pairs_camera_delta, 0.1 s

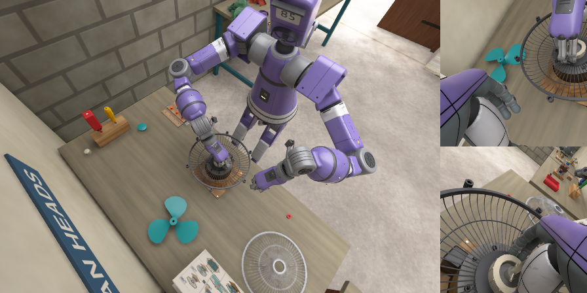R -4 66 986, -8 50 86, 75 60 -27, 57, tips 15 11 125, 24 83 126, 7 82 126, -10 40 65. L 173 143 808, 17 44 88, 96 -26 -6, 46, tips 15 -16 124, 24 -77 126, 6 -77 126, -10 -40 66. Base. Camera 1040, 8 -50 -86

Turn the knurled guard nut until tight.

R: position x=+1 y=+1 z=-1 rotation rx=+2.1 ry=-13.3 rz=-23.2 grip=+1 thumb thumb_x=+0 thumb_y=+0 thumb_z=+0 index index_x=+0 index_y=+0 index_z=+0 middle middle_x=+0 middle_y=+0 middle_z=+0 ring ring_x=+0 ring_y=+0 ring_z=+0 | L: position x=+0 y=+0 z=+0 rotation rx=+0.1 ry=+0.0 rz=+0.0 grip=+1 thumb thumb_x=+0 thumb_y=+0 thumb_z=+0 index index_x=+0 index_y=+0 index_z=+0 middle middle_x=+0 middle_y=+0 middle_z=+0 ring ring_x=+0 ring_y=+0 ring_z=-1
